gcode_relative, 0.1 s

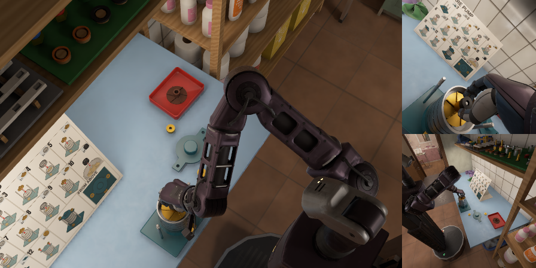R 393 66 164, 0 0 -100, 100 6 0, 23, tips 13 21 104, 20 56 106, 5 56 106, -8 35 47, -18 35 43. Base. Camera 160 277 1305, 24 -33 -91, -81 -59 1

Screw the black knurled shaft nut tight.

G91 G1 X0.7 Y-0.6 Z0.1 A-0.1 B-0.1 C11.2 S29.6
